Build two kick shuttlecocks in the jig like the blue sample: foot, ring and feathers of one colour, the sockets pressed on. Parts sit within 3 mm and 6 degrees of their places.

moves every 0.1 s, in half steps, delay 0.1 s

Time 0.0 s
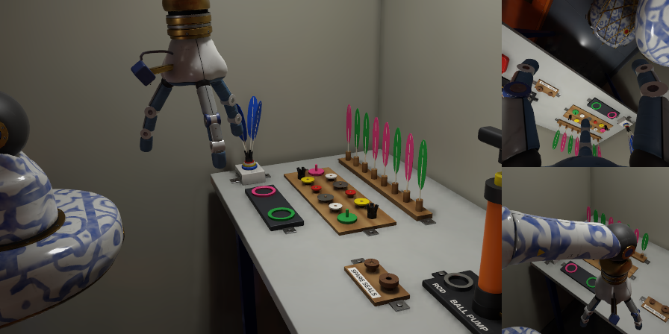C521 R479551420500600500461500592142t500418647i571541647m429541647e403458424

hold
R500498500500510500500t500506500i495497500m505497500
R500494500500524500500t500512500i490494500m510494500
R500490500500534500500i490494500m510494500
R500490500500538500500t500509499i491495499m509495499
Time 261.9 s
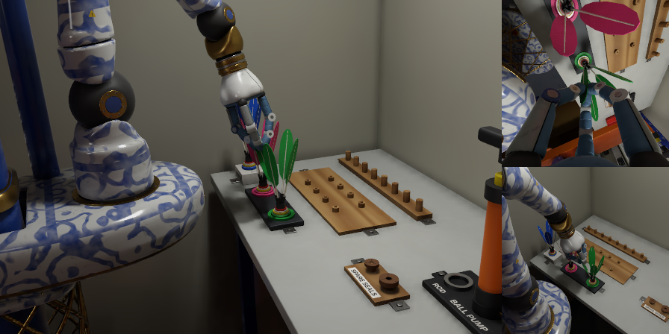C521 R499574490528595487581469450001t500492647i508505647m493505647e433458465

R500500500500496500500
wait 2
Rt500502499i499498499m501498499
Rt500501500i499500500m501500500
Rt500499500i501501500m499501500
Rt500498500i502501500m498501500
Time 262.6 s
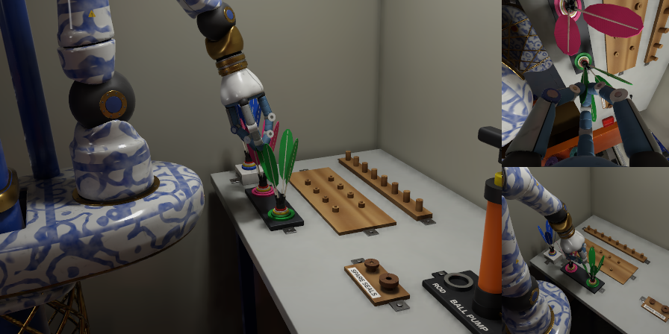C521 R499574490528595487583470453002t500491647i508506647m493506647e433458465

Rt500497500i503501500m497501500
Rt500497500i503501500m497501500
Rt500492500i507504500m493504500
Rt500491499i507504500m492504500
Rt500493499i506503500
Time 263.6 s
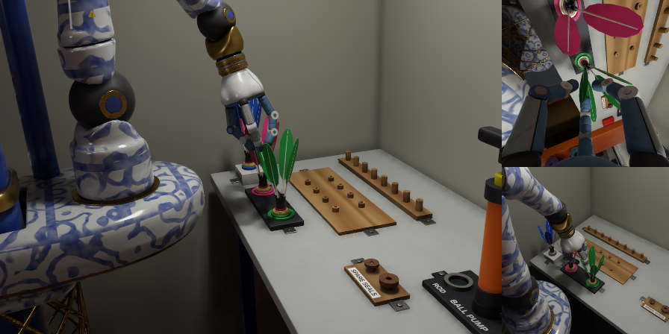C521 R499574490528595487583470453024t500480646i517510647m483510647e433458465

R497490501
R495480502
R490464505
R482446508
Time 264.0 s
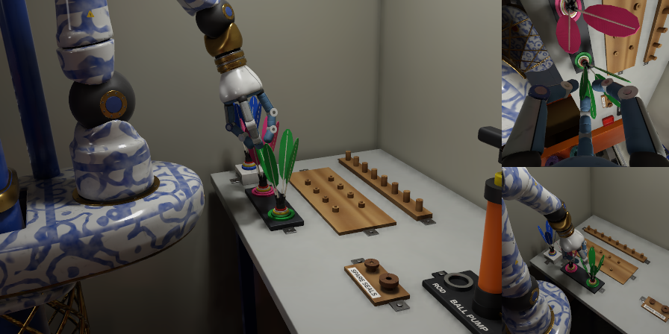C521 R498572490528595487583470453024t500480646i517510647m483510647e431458463

R478438518497496501500
R478442535497492503500
R480458559494488504500
R480478580492480505500
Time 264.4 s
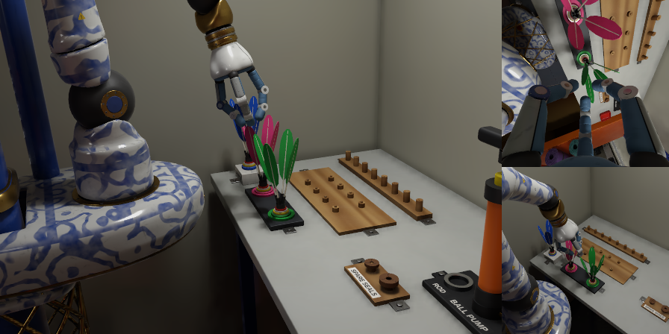C521 R494560494528595487584469456024t500480646i517510647m483510647e423459457

R479494595492476505500
R480498599493474508500
R482502592493476508500
R487512579493478506500
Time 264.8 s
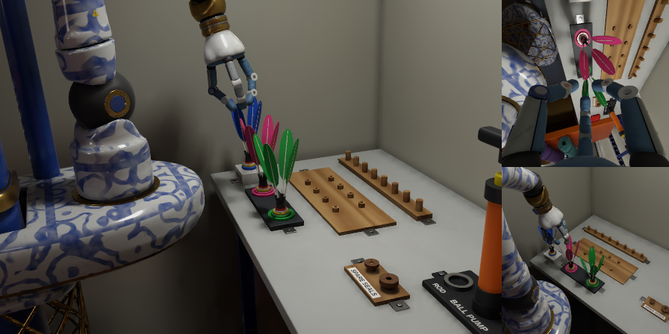C521 R489557512526595485591470471024t500480646i517510647m483510647e430458464

R494518555497484503500
R500520523
R503516503
R503510497
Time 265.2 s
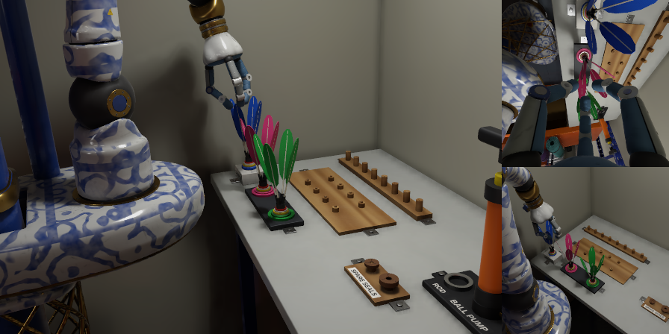C521 R487560524525595485595472483024t500480646i517510647m483510647e436459473

hold
R500502500
hold
hold
hold
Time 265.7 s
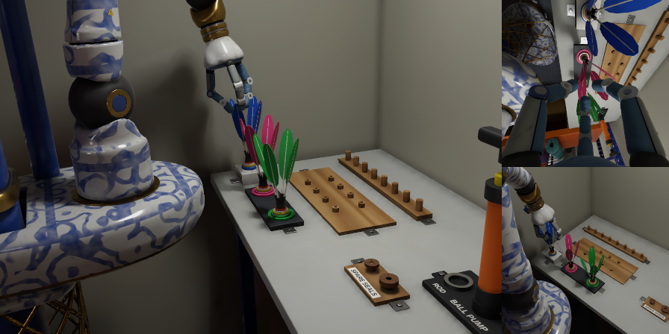C521 R488562524525596485595472483024t500480646i517510647m483510647e437459473

hold
R501508498
R503518497
R507530494
R509538493
R509538493
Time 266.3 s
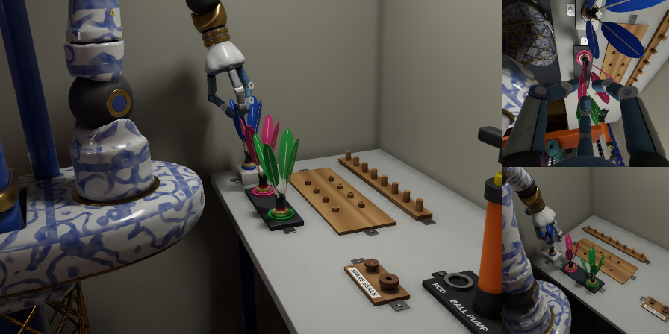C521 R488565523525596485595472483024t500480646i517510647m483510647e438459475

R508534495
R507526494
R506518496
R503510497
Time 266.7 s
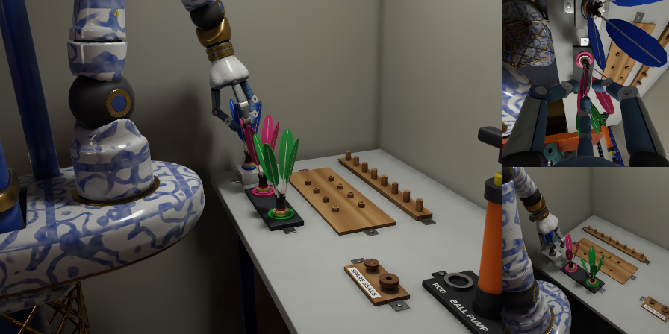C521 R490573522525596485595472483024t500480646i517510647m483510647e442460478

R503506499
hold
hold
hold
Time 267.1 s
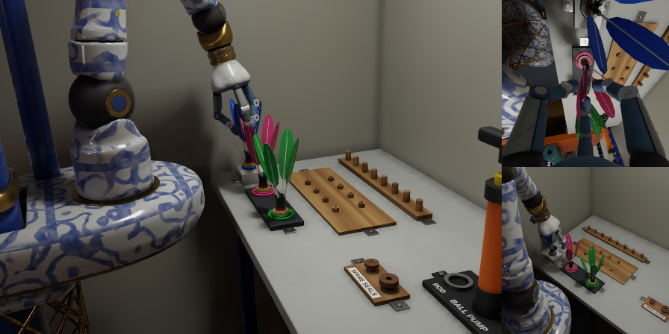C521 R491574522525596485595472483024t500480646i517510647m483510647e443460479

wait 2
R501498498t500504500i496497500m505497500
hold
Rt500504500i496497500
Rt500504500i495497500m505497500
Rt500504500i495497500m505497500
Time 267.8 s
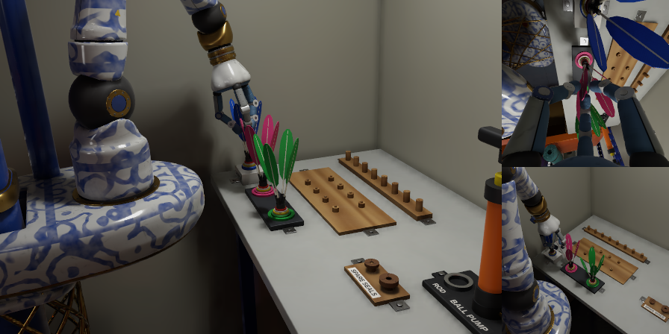C521 R491574521525596485595472483015t500484646i513508647m487507647e443460479

Rt500504500i495497500m505497500
Rt500504500i495497499m506497499
Rt500504500i495497499m505497499
R500500500503508499500t500504500i495497500m504498500
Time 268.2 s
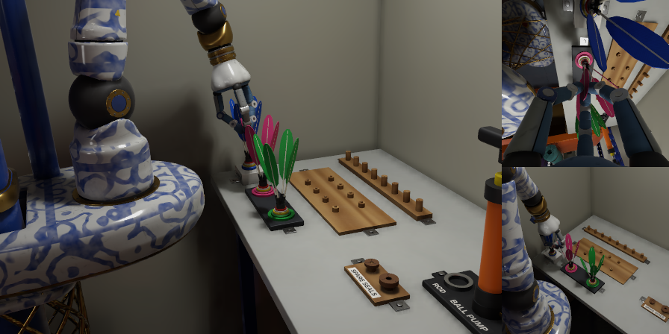C521 R491574521525596485595472483003t500488646i508505647m493504647e443460479

R500500500503516497500t500501499i498499498m503498498
R501500498505520498500t500502498i497498497m504498497
R501500498505522498500
R500500500506522496500t500504499i495497498m505497498
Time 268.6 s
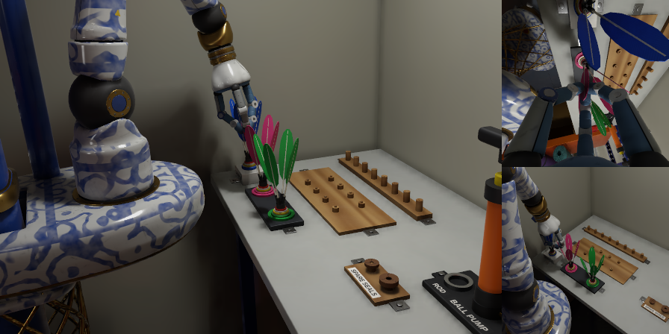C521 R491574521525596485592472471001t500489646i507504646m494503647e443460479

R500500500506520496500
R498500499505520498500
R498498499505520498500
R500500500
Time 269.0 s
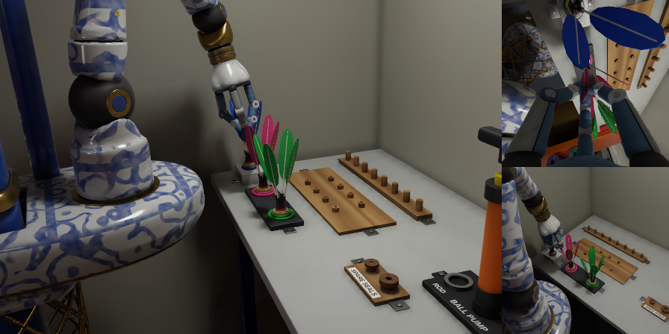C521 R491574521525596485585471457001t500490647i507504647m494503647e443460479

R500500500501504498500
hold
hold
hold
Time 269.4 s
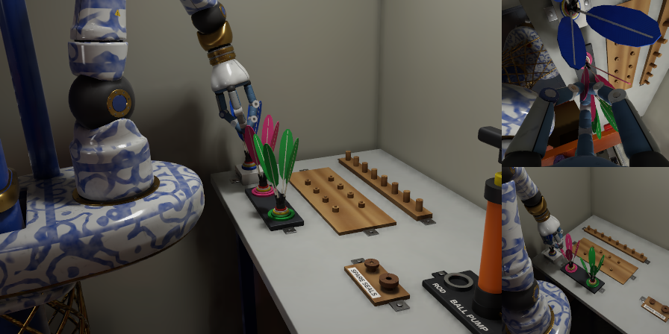C521 R491574521525596485583470453001t500490647i507504647m494503647e443460479

Rt500503499i496498498m504498498
Rt500501499i499499499m501499499
Rt500499500i501500500m499500500
Rt500498500i501501500m499501500
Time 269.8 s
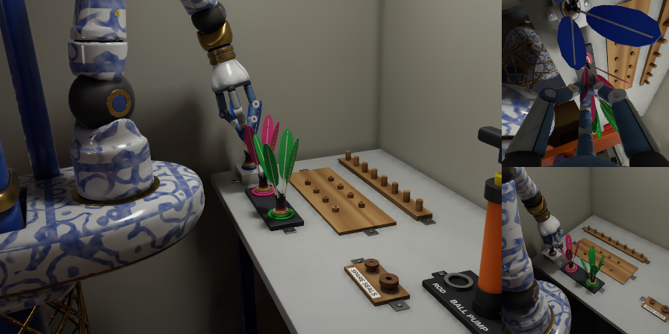C521 R491574521525596485583470453001t500489647i507504647m494504647e443460479

Rt500498500i502501500m498501500
Rt500497500i502501500m498501500
Rt500495500i506503500m494504500
Rt500491500i509505500m490506500
Rt500494500
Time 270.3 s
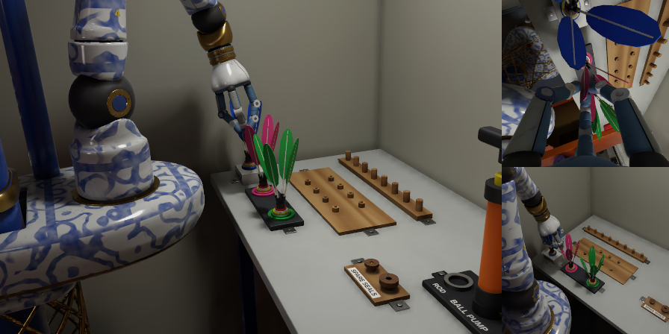C521 R491574521525596485583470453010t500484647i511506647m490506647e443460479

hold
Rm498501500
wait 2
R500498500m500500499
R497492501
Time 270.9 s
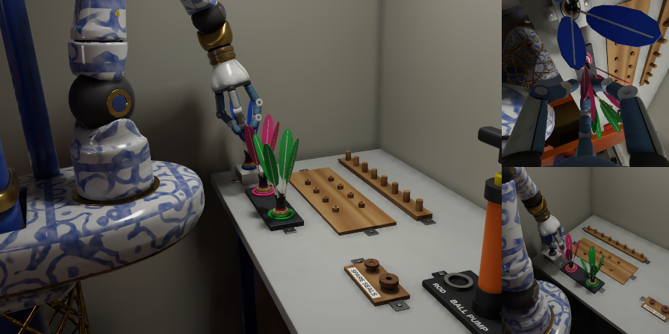C521 R491574521525596485583470453024t500479647i518510647m483510647e443460479

R495478502
R492462505
R486442510
R481428512500498500500
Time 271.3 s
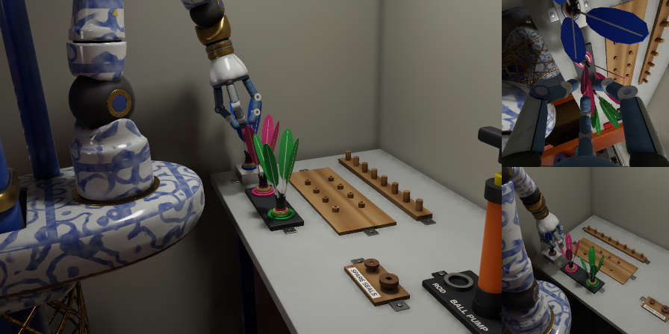C521 R490570522525596485583470453024t500479647i518510647m483510646e440460477

R485442505499488502500
R493466495499474502500
R500486487497466501500
R504494484498464499500
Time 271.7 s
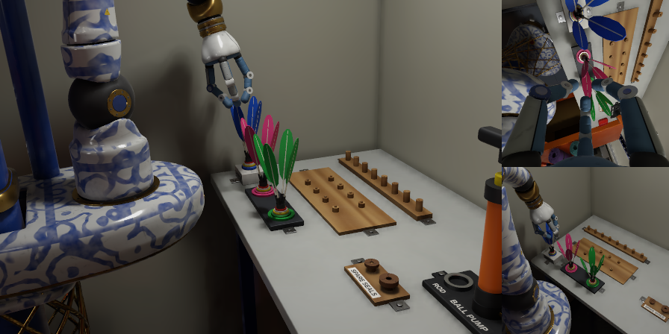C521 R487558523526596487588471461024t500479647i518510647m483510646e434458470

R504498484498464499500
R504500484498462499500
R504498484497462501500
R504498484497462501500
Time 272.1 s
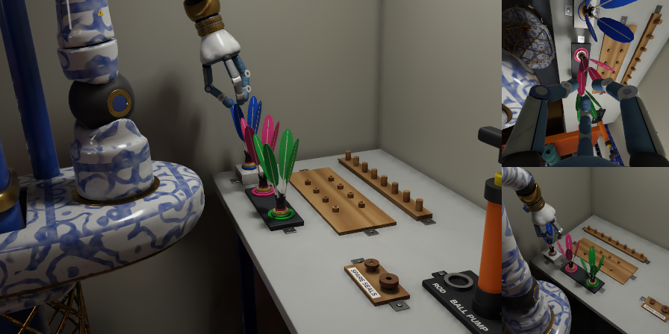C521 R488558520529595494594470487024t500479647i518510647m483510646e430458465

R504498484500462500500
R504500484500464500500
R504500484498464499500e493502474
R504498484497462501500
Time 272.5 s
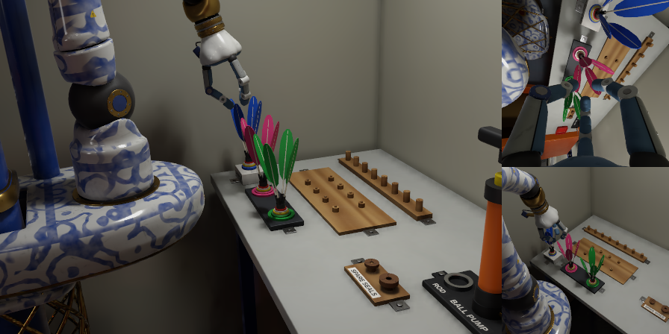C521 R488557517530595501595470513024t500479647i518510647m483510646e426459459

R504498484497462501500
R504498484498462499500
R504500484498462499500
R504500484497462501500
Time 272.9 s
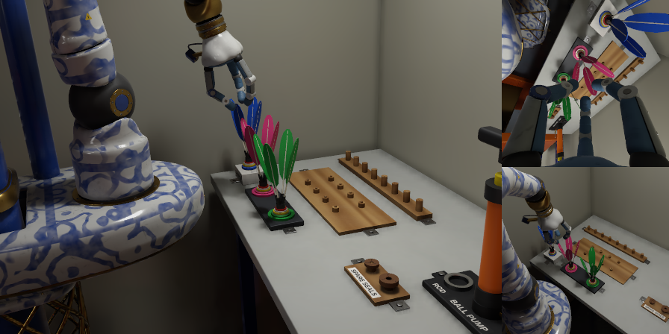C521 R489557514529595508587471539024t500479647i518510647m483510646e425459454

R506498485497462501500
R506498485498464499500
R504498484498464499500
R504500484497462501500
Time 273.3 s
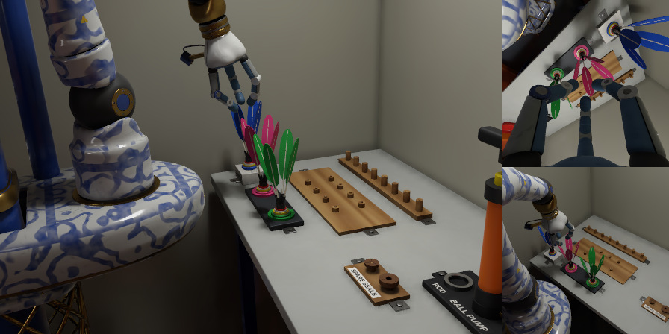C521 R490557511526596514574471561024t500479647i518510647m483510646e424460450

R506500485499462502500
R506498485500462500500
R504498484498462499500
R504500484498464499500
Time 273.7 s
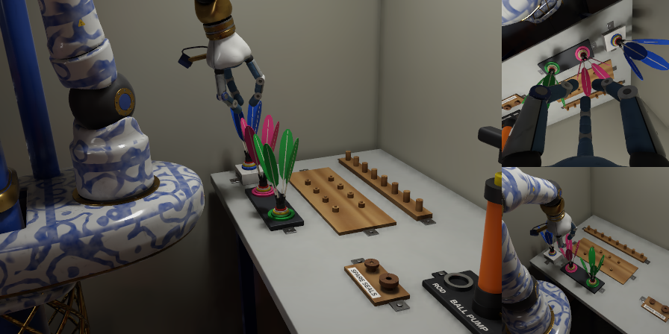C521 R491557508521596520554472579024t500479647i518510647m483510646e425461445

R505506487497466501500
R506512489497470501500
R505518498498480499500
R506520502
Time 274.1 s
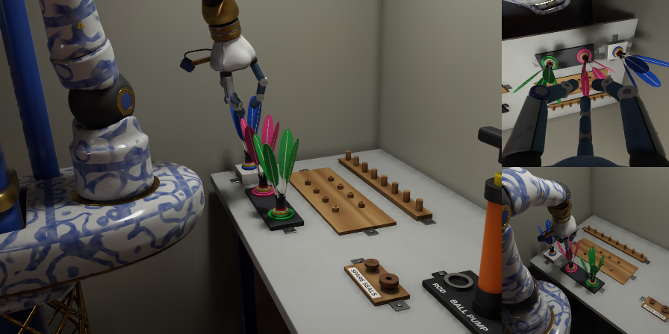C521 R492558505515596523533473590024t500479647i518510647m483510646e427461443

R503516503
R501510503
hold
hold
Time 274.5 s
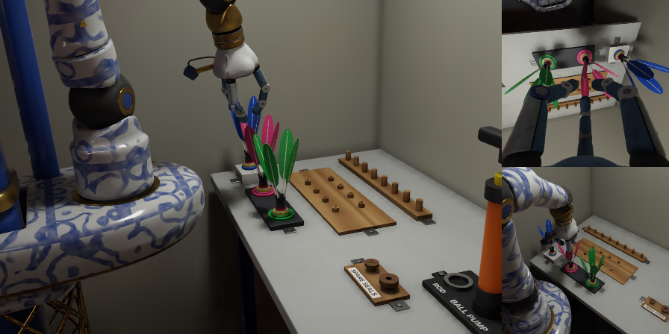C521 R493562505515596523530473592024t500479647i518510647m483510646e429460446

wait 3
R501508503
R504516506
R505528508
R505536508
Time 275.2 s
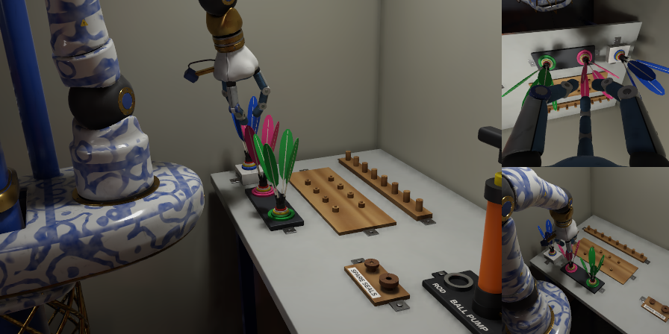C521 R493563506515596523530473592024t500479647i518510647m483510646e430460448

R505538508
R505534508
R504526506
R503518503
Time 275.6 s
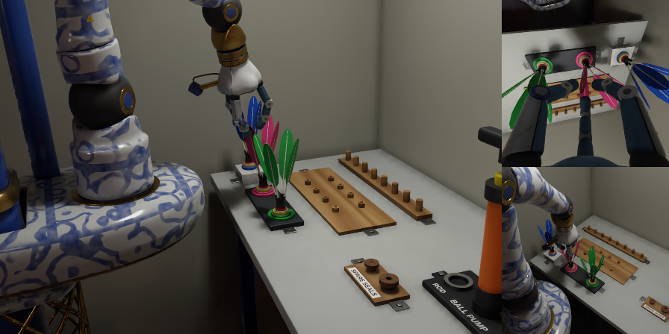C521 R494571508515596523530474592024t500479647i518510647m483510646e435459456

R502510501
R500506500
R499502502
hold
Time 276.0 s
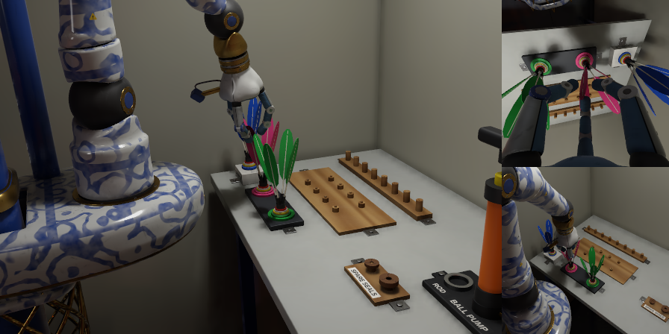C521 R495574508515596523530473592024t500479647i518510647m483510646e436459459

hold
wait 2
Rt500506499i495497499m504498500
R502498501
Rt500506500i495497500m504498500
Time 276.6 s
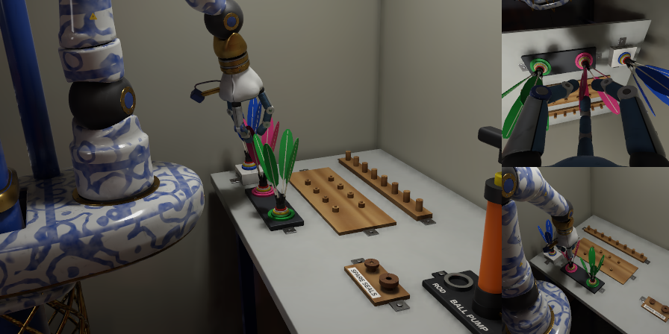C521 R495574509515596523530473592020t500482647i516509647m484509646e436459459

Rt500504500i496498500m504497500
Rt500504500i496498500m504497500
R500500500t500505500i495498500m504497500
Rt500505500i496498500m504498500
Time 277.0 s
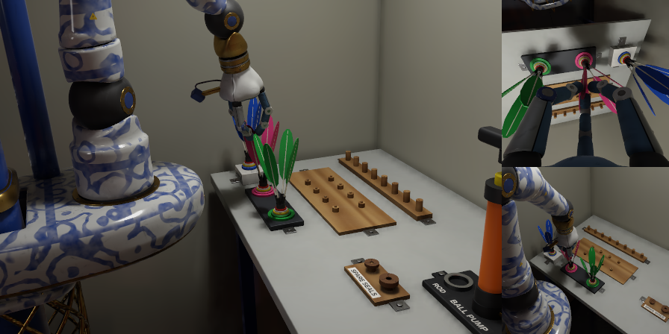C521 R495573509515596523530473592009t500488646i511506647m489506647e436459459

Rt500505500i496498500m504498500
R500500500501506503500t500500499i495497500m502499500
R500500500503514503500t500502499i496497498m503498498
R500502500503516503500t500503498m503497497
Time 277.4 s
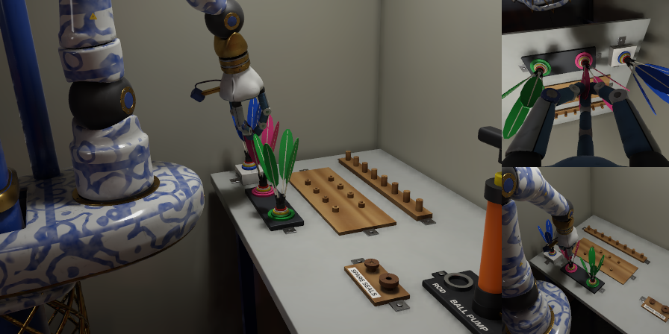C521 R495574509514596523533473591003t500490647i507505647m491506647e436459459

R500500500503516503500t500505499m503497498
R500500500502518505500
R501500498502516505500
R500500500501510503500
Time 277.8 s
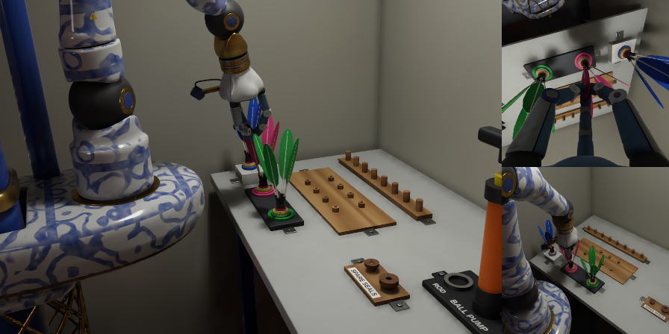C521 R495574509514596523545473585001t500491647i506505647m492505646e436458460

hold
hold
hold
hold
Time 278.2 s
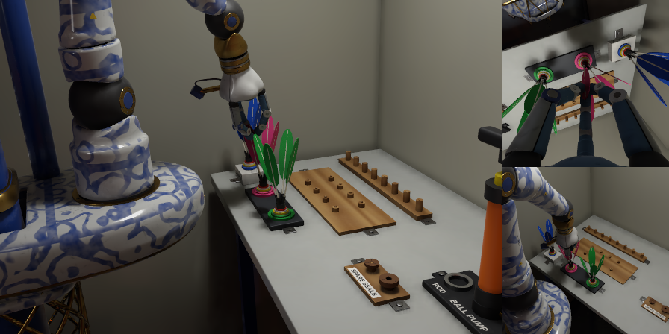C521 R495574509515596523547473584001t500492647i507505647m492505646e436458460

Rt500502499i499498499m501498499
Rt500501500i500499500m501500500
Rt500499500i501501500m499501500
Rt500498500i502501500m498501500
